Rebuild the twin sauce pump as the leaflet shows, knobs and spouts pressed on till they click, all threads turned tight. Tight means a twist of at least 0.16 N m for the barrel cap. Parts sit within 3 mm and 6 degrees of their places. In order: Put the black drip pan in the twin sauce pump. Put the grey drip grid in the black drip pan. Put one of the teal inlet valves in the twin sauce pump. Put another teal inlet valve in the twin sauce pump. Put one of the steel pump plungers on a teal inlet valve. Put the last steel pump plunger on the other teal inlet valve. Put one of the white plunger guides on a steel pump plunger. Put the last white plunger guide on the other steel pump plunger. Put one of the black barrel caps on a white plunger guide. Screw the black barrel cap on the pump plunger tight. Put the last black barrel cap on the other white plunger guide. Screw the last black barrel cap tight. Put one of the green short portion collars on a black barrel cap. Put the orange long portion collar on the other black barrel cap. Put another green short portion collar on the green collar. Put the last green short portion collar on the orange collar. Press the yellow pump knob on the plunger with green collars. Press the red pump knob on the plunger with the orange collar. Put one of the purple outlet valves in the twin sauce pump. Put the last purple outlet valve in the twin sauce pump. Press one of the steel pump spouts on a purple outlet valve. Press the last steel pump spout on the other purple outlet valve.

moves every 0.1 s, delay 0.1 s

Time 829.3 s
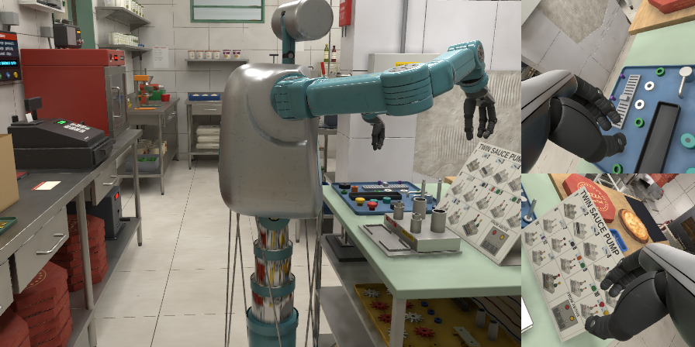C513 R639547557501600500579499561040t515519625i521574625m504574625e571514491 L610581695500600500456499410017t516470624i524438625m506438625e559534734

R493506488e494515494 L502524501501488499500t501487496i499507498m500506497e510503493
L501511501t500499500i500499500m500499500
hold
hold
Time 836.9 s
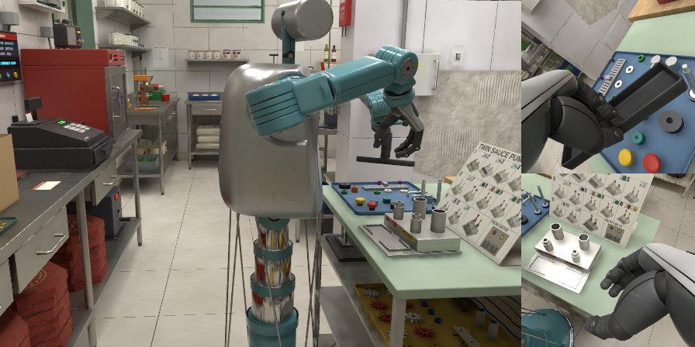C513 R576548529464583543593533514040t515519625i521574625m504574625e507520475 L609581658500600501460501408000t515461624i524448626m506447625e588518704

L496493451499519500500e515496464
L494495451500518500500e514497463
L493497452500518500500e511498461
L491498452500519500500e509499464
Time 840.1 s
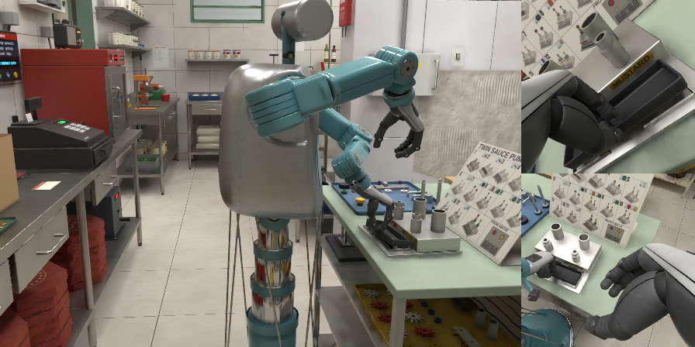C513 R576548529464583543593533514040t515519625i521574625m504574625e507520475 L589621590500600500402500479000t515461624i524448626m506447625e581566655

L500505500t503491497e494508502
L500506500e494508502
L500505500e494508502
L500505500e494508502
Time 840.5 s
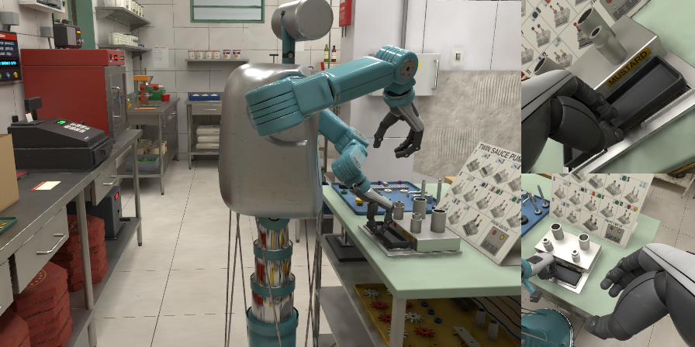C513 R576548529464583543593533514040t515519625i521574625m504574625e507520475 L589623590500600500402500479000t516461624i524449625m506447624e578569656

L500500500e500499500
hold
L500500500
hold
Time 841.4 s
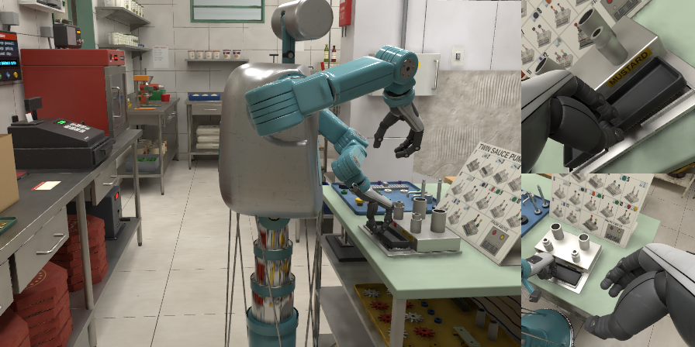C513 R576548529464583543593533514040t515519625i521574625m504574625e507520475 L589621590500600500402500479000t516461624i524448626m506447625e578569656

L500488500e498504501
L500490500e498503501
L500493500e497503500
Lt501491497m500503499e498502500
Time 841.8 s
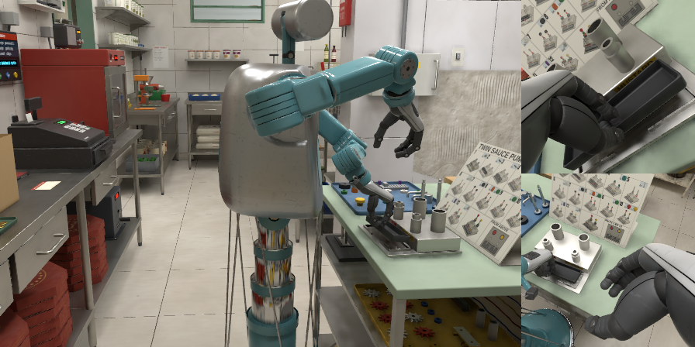C513 R576548529464583543593533514040t515519625i521574625m504574625e507520475 L589616590500600500402500479000t516461624i524448626m506447625e577571657

hold
hold
L500501500500501500500
L499502500e496504502
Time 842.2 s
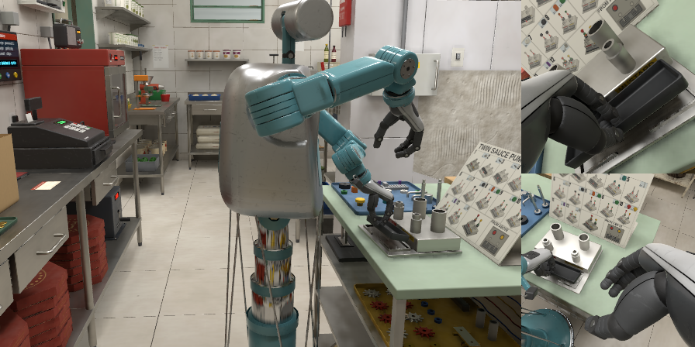C513 R576548529464583543593533514040t515519625i521574625m504574625e507520475 L589616590500600500402500480000t515461624i524448626m507446625e577571657

L500504500500501500500e494507502
L500505500500501500500e494508502
L500505500e495506502
L500505500
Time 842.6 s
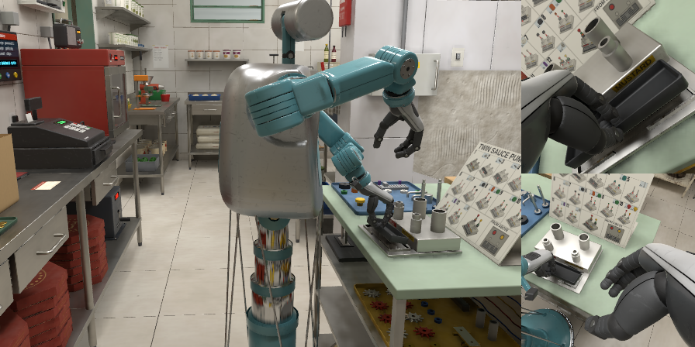C513 R576548529464583543593533514040t515519625i521574625m504574625e507520475 L589618590500600500402500481000t515461624i524448626m507446625e574574657

L500506500
L500506500e495505501
L500505500e493507501
L500505500e493507501
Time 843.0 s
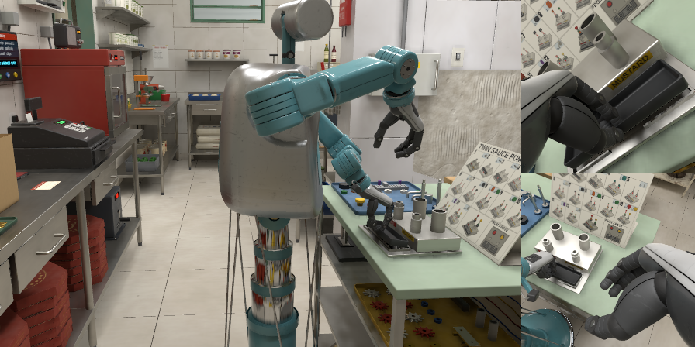C513 R576548529464583543593533514040t515519625i521574625m504574625e507520475 L589621590500600500402500481000t515461624i524448626m507446625e572576658

L500506501e495505501
L500506501e496503501
L500506500
L500506500
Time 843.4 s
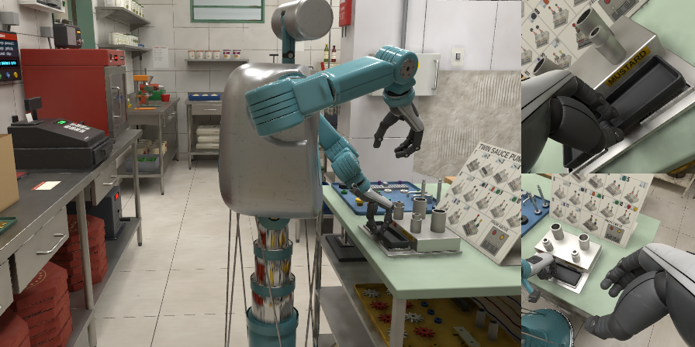C513 R576548529464583543593533514040t515519625i521574625m504574625e507520475 L589623590500600500402500481000t516461624i524448626m507447625e570577658

L500500500
hold
hold
hold
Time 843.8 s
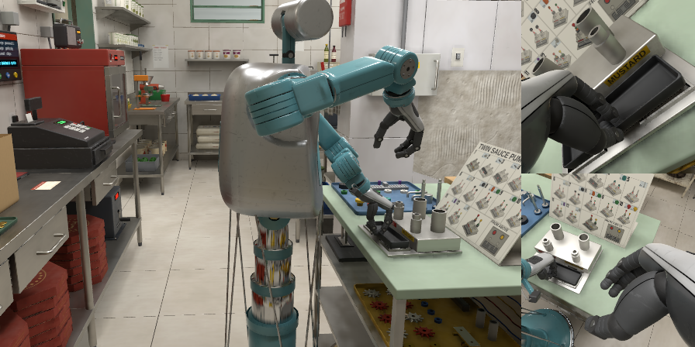C513 R576548529464583543593533514040t515519625i521574625m504574625e507520475 L589623590500600500402500481000t515461624i524448626m507447625e570577658

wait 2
L500495500
L500489500
L500487500
L500487500
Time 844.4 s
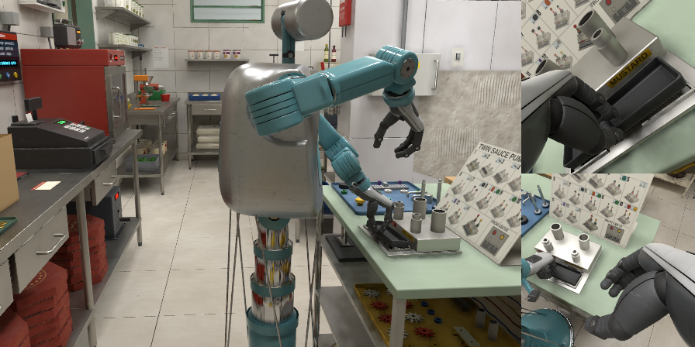C513 R576548529464583543593533514040t515519625i521574625m504574625e507520475 L589620590500600500402500481000t515461624i524448626m507447625e571577658

L500490500
L500493500
hold
hold
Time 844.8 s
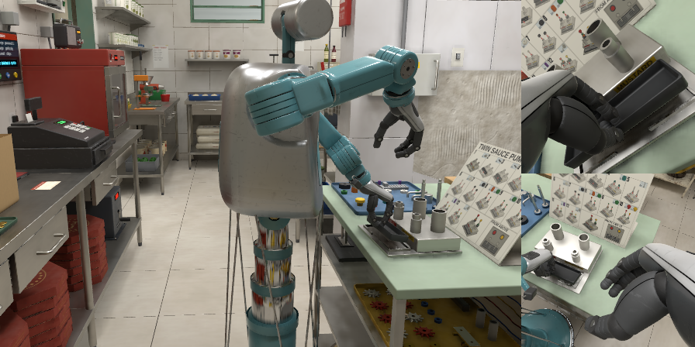C513 R576548529464583543593533514040t515519625i521574625m504574625e507520475 L589616590500600500402500481000t515461624i524448626m507446625e572576658

hold
L500501500500499500500
L500502499500498500500
L500504499500498500500
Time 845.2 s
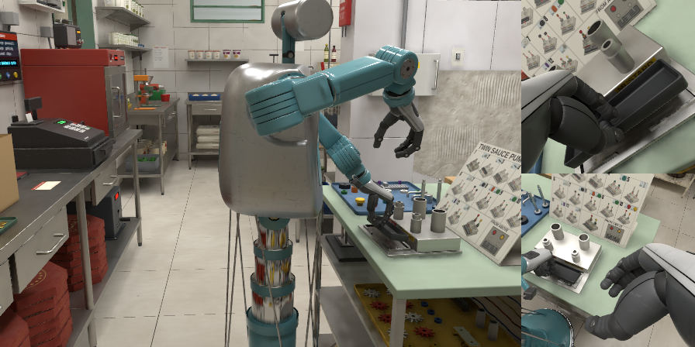C513 R576548529464583543593533514040t515519625i521574625m504574625e507520475 L589617590500600500402500480000t515461624i524448626m507446625e571576657

L500505500
L500505500
L501505501
L500505500
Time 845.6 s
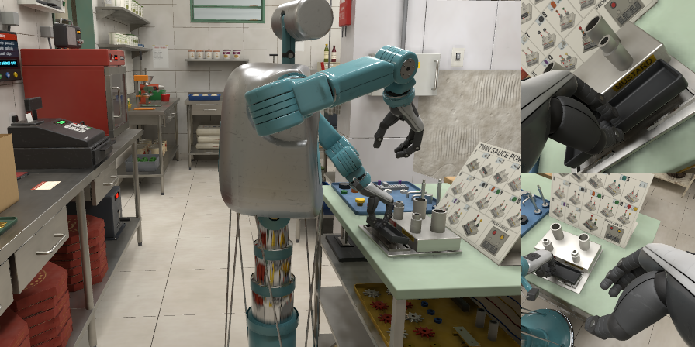C513 R576548529464583543593533514040t515519625i521574625m504574625e507520475 L589619590500600500402500479000t515461624i524448626m507446625e571577657

L500506500m499504498
L500506500
L500505500
L500505500
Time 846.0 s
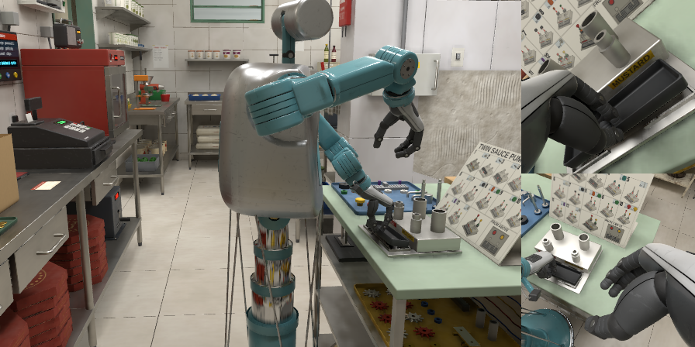C513 R576548529464583543593533514040t515519625i521574625m504574625e507520475 L589621590500600500402500479000t515461624i524448626m506447625e570578657

L500505500
L500506500
L500506500
L500500500
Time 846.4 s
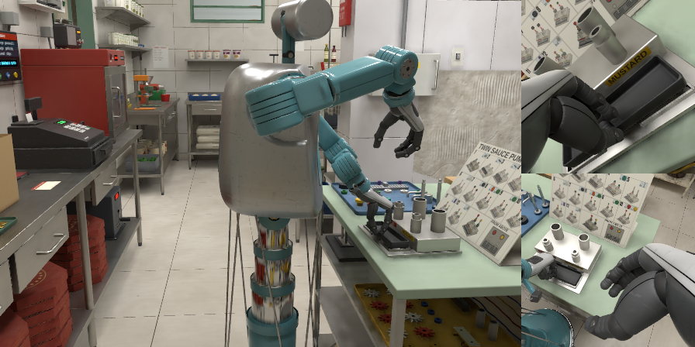C513 R576548529464583543593533514040t515519625i521574625m504574625e507520475 L589623590500600500402500479000t515461624i524449625m506447625e569578657

hold
hold
hold
hold
hold
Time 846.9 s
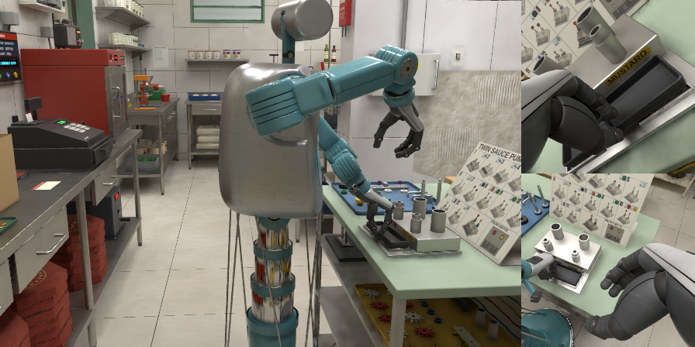C513 R576548529464583543593533514040t515519625i521574625m504574625e507520475 L589623590500600500402500479000t515461624i524449626m506447625e569578657

hold
L500500501
hold
L500500501
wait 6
L499500500
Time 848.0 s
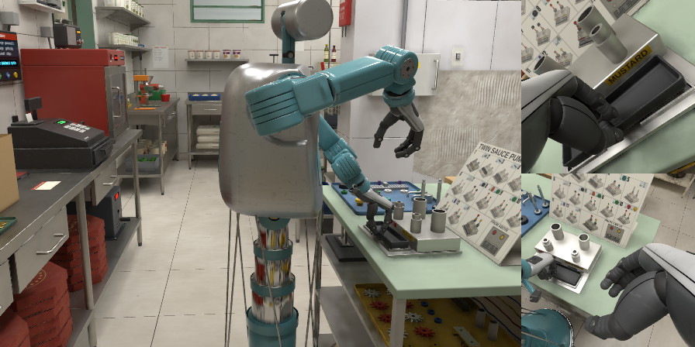C513 R576548529464583543593533514040t515519625i521574625m504574625e507520475 L589623590500600500402500479000t515461624i524449626m506447625e569578658

L499500501
L499500502
L499501501
L499502500
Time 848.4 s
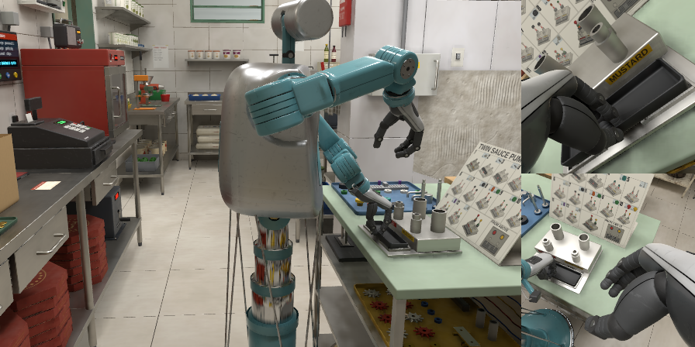C513 R576548529464583543593533514040t515519625i521574625m504574625e507520475 L589623590500600500402500479000t515461624i524449626m506447625e569578658

L500503500
L500503500
L500502500
hold
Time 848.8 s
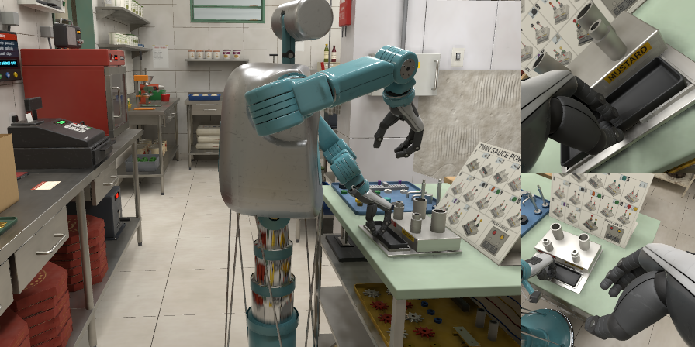C513 R576548529464583543593533514040t515519625i521574625m504574625e507520475 L588624590500600500402500479001t515463624i524448626m506446625e569579658

hold
Lt500494498i499503499m500502499
Lt500499500i500501500m500501500
Lt500501500i500499500m500499500
Lt500501500i500499500m500498500
Lt500502500i500498500m500498500
L500501500t500502500i500497500m500497500
Lt500506500i501488501m500494500
Li501486500m500494500
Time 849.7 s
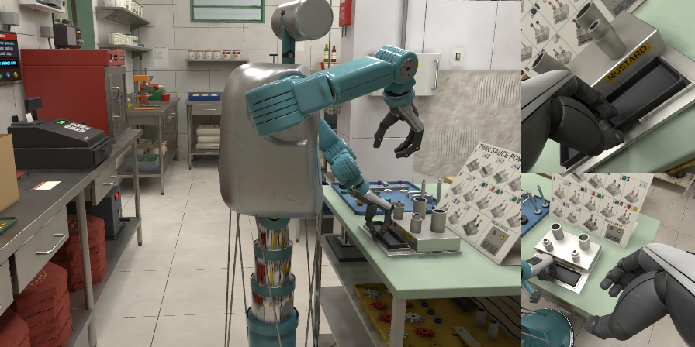C513 R576548529464583543593533514040t515519625i521574625m504574625e507520475 L588624590500600500402500479005t515465624i524446625m506443625e569579658

Lt500503500i500488499
hold
hold
Li500503500
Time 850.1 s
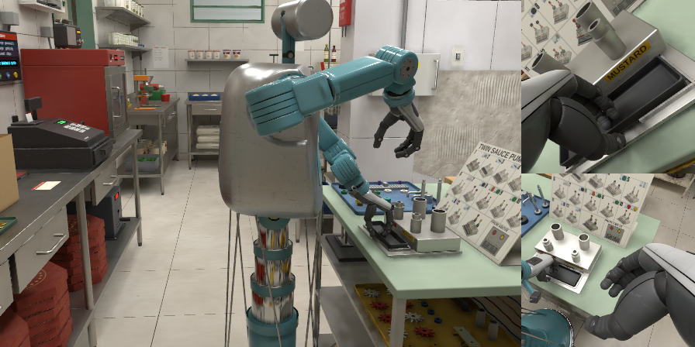C513 R576548529464583543593533514040t515519625i521574625m504574625e507520475 L589624590500600500402500479018t515469624i524433625m506439625e569579658

Li500504501m500499501
Li500504501
hold
L500497500t500505500i500497500m500493500
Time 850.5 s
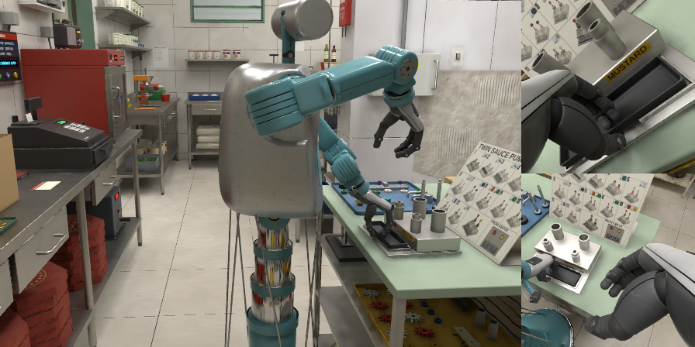C513 R576548529464583543593533514040t515519625i521574625m504574625e507520475 L589624590500600500402500479016t515469624i524437626m506438625e569579658

L500488500t500506500i500494500m500491500
L500478501i500495500m500494500
L501474502m500499500
L502473503e518483500
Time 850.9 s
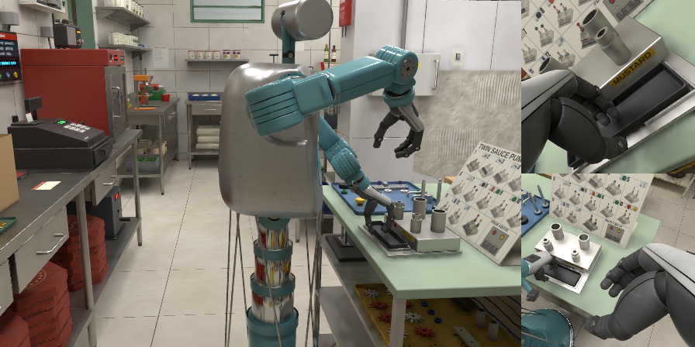C513 R576548529464583543593533514040t515519625i521574625m504574625e507520475 L588618591500600500402500479028t515474624i524432626m506430626e571577658

L503474504e537460500
L505474509e540453503
L511471522e533457517
L516469535501501501500e528458532
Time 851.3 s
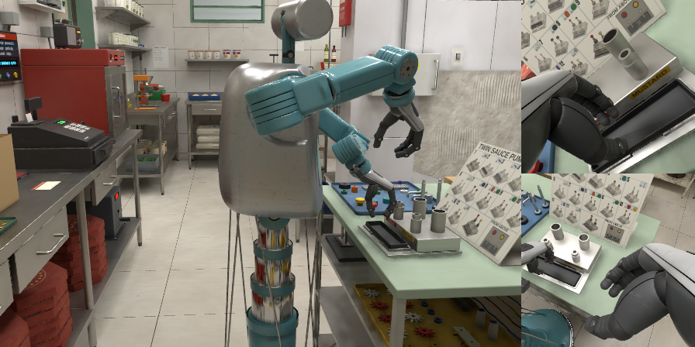C513 R576548529464583543593533514040t515519625i521574625m504574625e507520475 L590607594501600499402501479028t515475624i524431626m506431625e585561661

L521473544e525453544
L522481549e515462551
L522488551500501501500e502478557
L522492551e494485559
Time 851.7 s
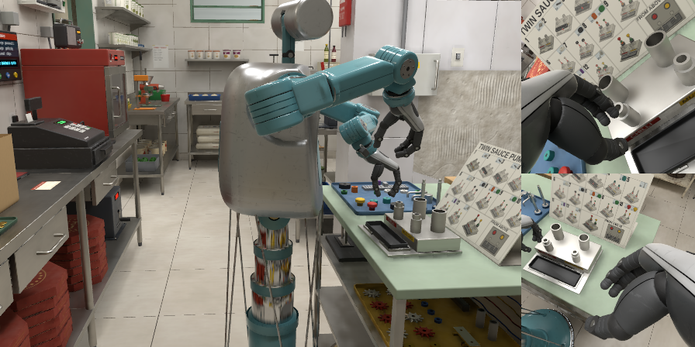C513 R576548529464583543593533514040t515519625i521574625m504574625e507520475 L599596613500600500402500480028t515475624i524431626m506431625e591546682

L522496552
L521498553500501500500
L521500553
L520502553501501500500e473486551
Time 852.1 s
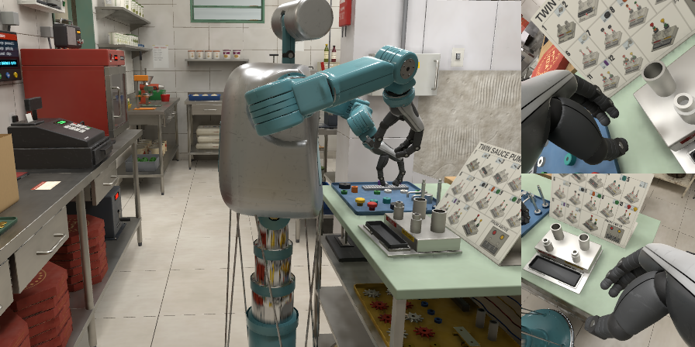C513 R576548529464583543593533514040t515519625i521574625m504574625e507520475 L608595635500600499402500482028t515475624i524431626m506431625e584540707

L518504553501501500500e470485547
L517505553e466488544
L517505553500501500500e464489539
L516506554e464488534
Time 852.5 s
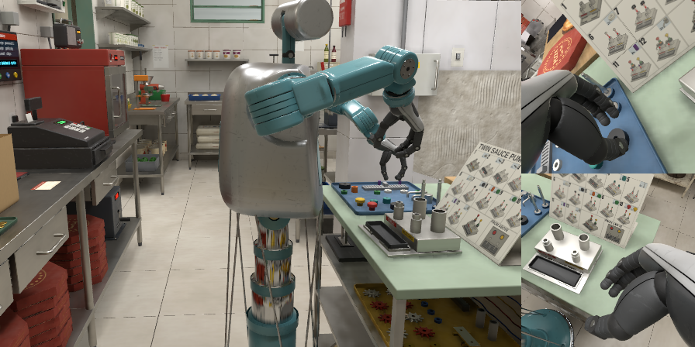C513 R576548529464583543593533514040t515519625i521574625m504574625e507520475 L617597661500600500401500484028t515475624i524431626m506431625e570535726

L515507554
L514507554500501500500
L513508554
L513508555500501499500
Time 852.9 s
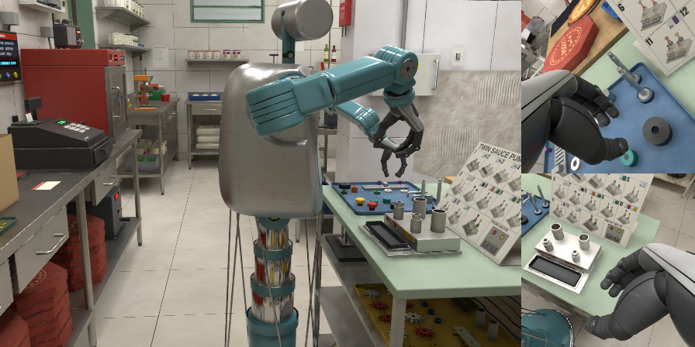C513 R576548529464583543593533514040t515519625i521574625m504574625e507520475 L622599681499600500401499485028t515475624i524431626m506431625e555531736

L512508555
L511508555500501500500
L510509554500501500500
L509510554
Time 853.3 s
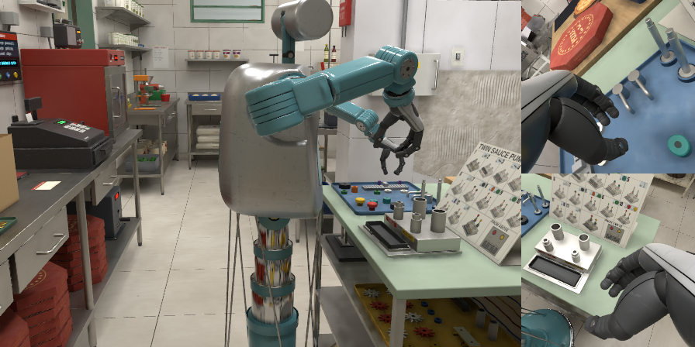C513 R576548529464583543593533514040t515519625i521574625m504574625e507520475 L627603705499600500401499487028t515475624i524431626m506431625e545529741

L508511554500501500500e492496503
L507512554e495495502
L506512550501501499500
L505513542
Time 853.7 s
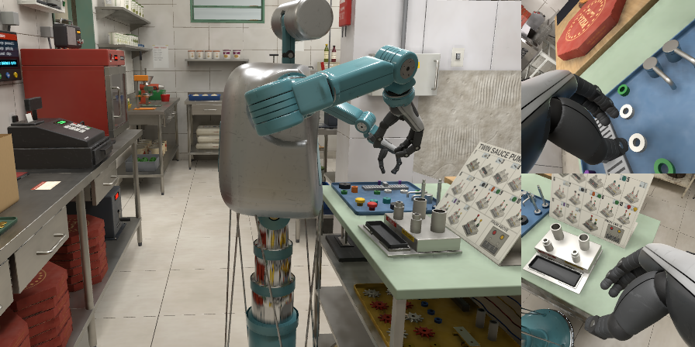C513 R576548529464583543593533514040t515519625i521574625m504574625e507520475 L631608728500600500401500488028t515475624i524431626m506431625e543528741

L503513528
L501511515
L500506506
hold
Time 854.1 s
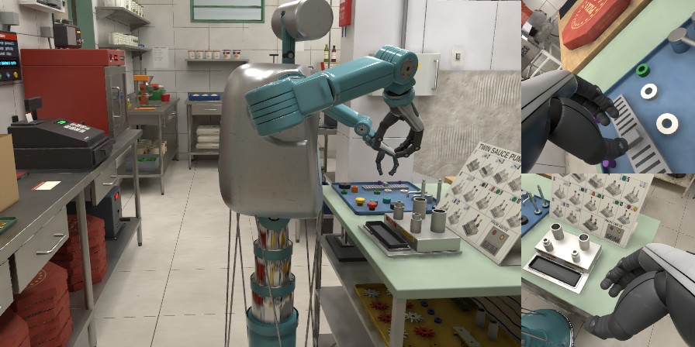C513 R576548529464583543593533514040t515519625i521574625m504574625e507520475 L632613738500600500401500488028t515475624i524431626m506431625e544530741

hold
L500501500
L500508500
L501515499
L501519499
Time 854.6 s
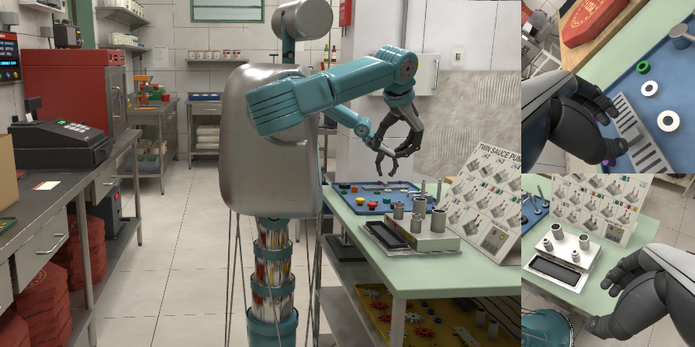C513 R576548529464583543593533514040t515519625i521574625m504574625e507520475 L632615738500600500401500488028t515475624i524431626m506431625e546531740

L500520500
L500515500
L500510500
hold
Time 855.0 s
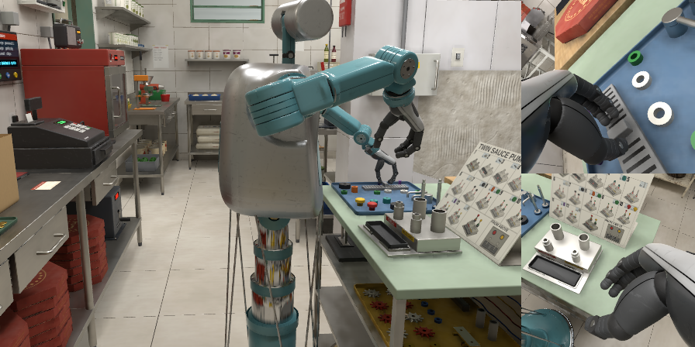C513 R576548529464583543593533514040t515519625i521574625m504574625e507520475 L632622738500600500401500488028t515475624i524431626m506431625e548534739

hold
L500500500
Lt500496501i500506500m500505500
hold
Lt500495500i500506500m500505500
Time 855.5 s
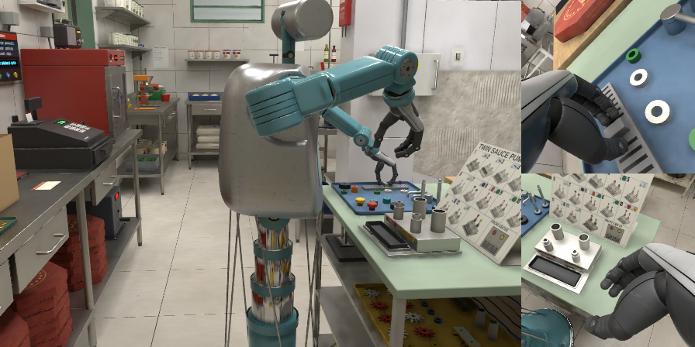C513 R576548529464583543593533514040t515519625i521574625m504574625e507520475 L632623738500600500401500488024t515473625i524434626m506434626e548534739

Lt500494500i500506500m500505500
Lt500494500i500506500m500505500
Lt500495500i500506500m500505500
Lt500498499i500503499m500501499
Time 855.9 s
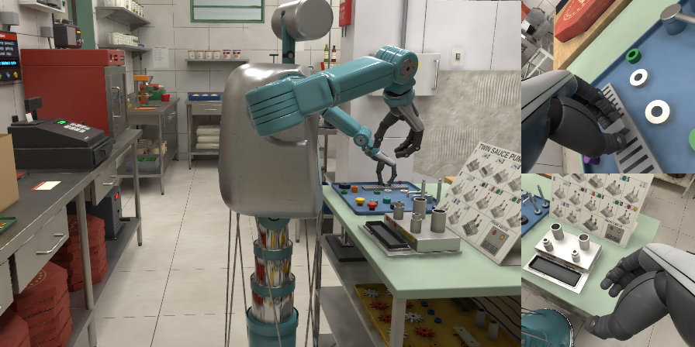C513 R576548529464583543593533514040t515519625i521574625m504574625e507520475 L632623738500600500401500488013t515468625i524440626m506439626e548534739

Lt501491497i499505498m500503498
Lt502485495i498507497m500505497
Lt502482494i498508497m499507497
hold
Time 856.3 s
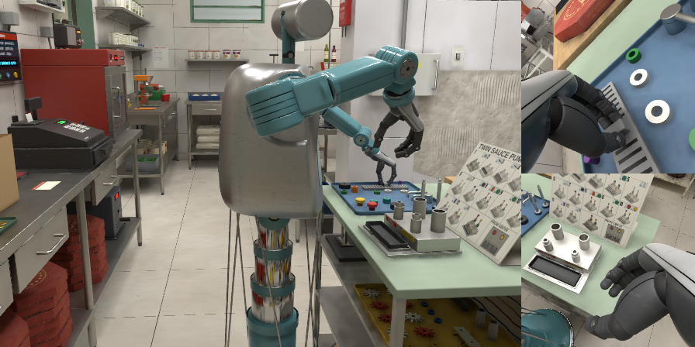C513 R576548529464583543593533514040t515519625i521574625m504574625e507520475 L632623738500600500401500488011t515467624i524441626m506440625e548534739

Li498509497m499508497
hold
hold
L500489499499501500500
L499477496
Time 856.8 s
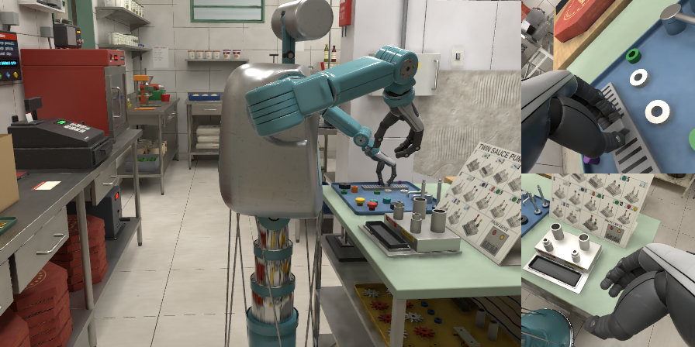C513 R576548529464583543593533514040t515519625i521574625m504574625e507520475 L632623738500600500401500488011t514467624i523441626m506441625e548533739

L498466486500504501500
L496461473500508501500
L494464462500512500500
L493469455500514500500
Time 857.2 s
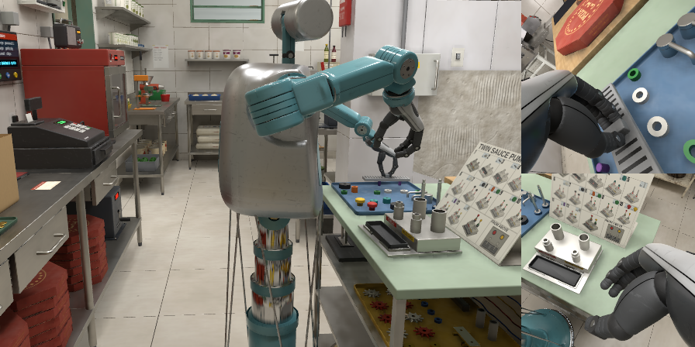C513 R576548529464583543593533514040t515519625i521574625m504574625e507520475 L631608730500600500400500497011t514467624i523441626m506440625e542528742

L492475451500515500500
L491478449500515500500
L490481447499515501500
L490483447499516501500e508496498
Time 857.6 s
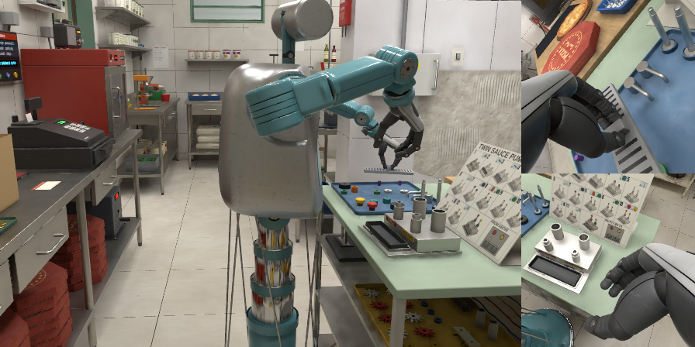C513 R576548529464583543593533514040t515519625i521574625m504574625e507520475 L627598709500600501402500518011t514467624i523441626m506440625e541526742

L490486447500516500500e511496497
L490486446500516500500e516496495
L489487446499516500500
L488488446499516500500
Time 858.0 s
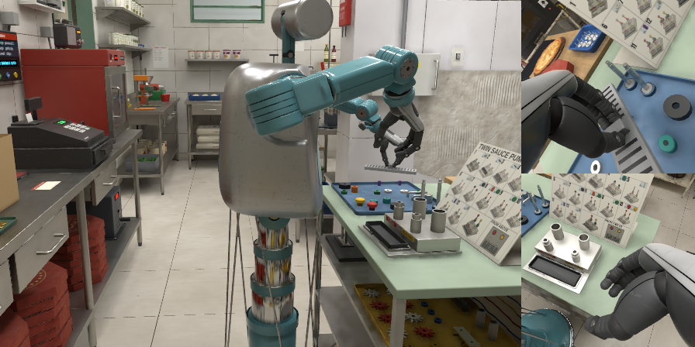C513 R576548529464583543593533514040t515519625i521574625m504574625e507520475 L622591686500600501409500541011t514467624i523441626m506440625e547525740

L487490447500516501500
L487490447500516501500
L487490446500516500500
L486491446499516500500e530497483
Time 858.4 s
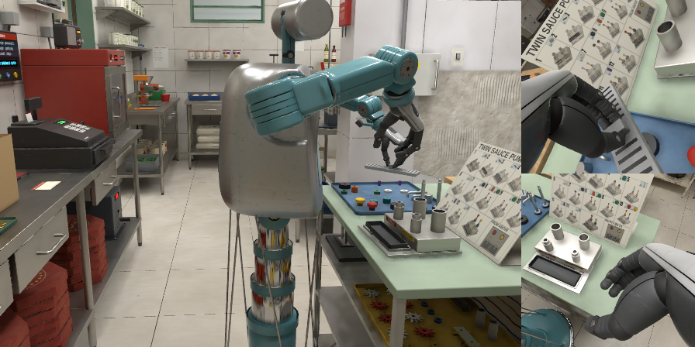C513 R576548529464583543593533514040t515519625i521574625m504574625e507520475 L616586660500600501423499564011t514467624i523441626m506440625e558525735

L486493446499517500500e533497478
L486494446500517500500e534498475
L485496446500516500500e534500472
L484498447499516500500e533502467
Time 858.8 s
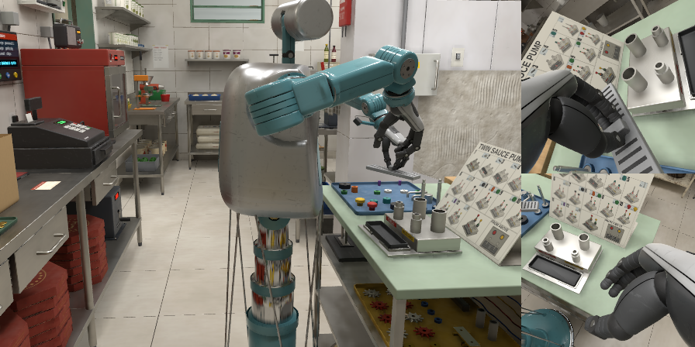C513 R576548529464583543593533514040t515519625i521574625m504574625e507520475 L611584640500600501438499579011t514467624i523441626m506440625e572524725

L484501447499516500500e532502464
L484503447500516500500
L484507447500516500500
L484512448499515500500
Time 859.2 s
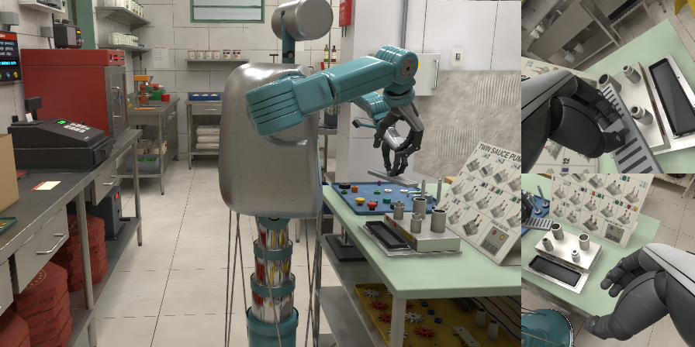C513 R576548529464583543593533514040t515519625i521574625m504574625e507520475 L604585617500600501459499591011t514467624i523441626m506440625e586526708

L484520451499514500500
L484527455500514500500
L487536463500512500500
L490542471499509500500e504524469
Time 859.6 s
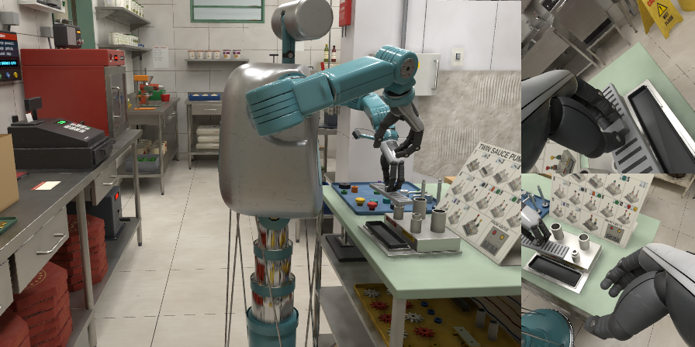C513 R576548529464583543593533514040t515519625i521574625m504574625e507520475 L597594597500600501479499598011t514467624i523441626m506440625e592534690

L494542482499505500500
L497537492
L499528498499501500500
L500518500
